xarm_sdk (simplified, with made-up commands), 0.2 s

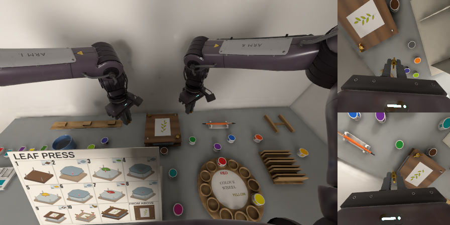R 548 -126 161, 3 1 -100, -59 81 -1, 14. L 502 157 161, -1 0 -100, -85 53 1, 14. Base. Camera 136 -4 600, 67 -4 -74, -6 -100 0
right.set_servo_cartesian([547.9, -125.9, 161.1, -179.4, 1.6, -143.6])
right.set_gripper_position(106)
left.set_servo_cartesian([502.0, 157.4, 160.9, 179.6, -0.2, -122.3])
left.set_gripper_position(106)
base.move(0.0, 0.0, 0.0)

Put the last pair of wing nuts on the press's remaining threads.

right.set_servo_cartesian([554.7, -121.8, 156.7, -174.6, 6.9, -126.9])
right.set_gripper_position(0)
left.set_servo_cartesian([499.4, 148.3, 154.9, 179.5, 0.1, -105.4])
left.set_gripper_position(1)
